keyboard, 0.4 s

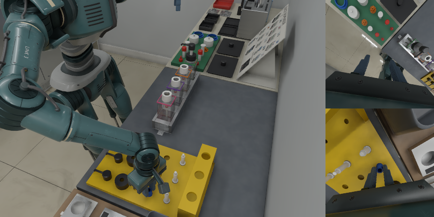R -45 698 383, -1 100 0, -68 -1 -73, 19. L 67 423 1173, 1 100 0, 9 0 -100, 56. Base. Camera 740, 0 68 73, 100 0 0

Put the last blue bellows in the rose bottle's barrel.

R> d3 r42 w15 x5
